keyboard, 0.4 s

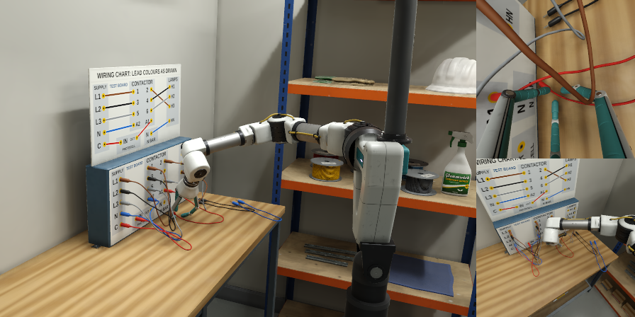R -207 659 1717, -28 82 51, 40 58 -71, 26, tips 0 -20 199, 17 9 199, -17 9 199. Base. Camera 1525, 1 24 97, 100 -5 0

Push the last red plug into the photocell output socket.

> x24 index -23 -13 -9 middle 25 -14 -9
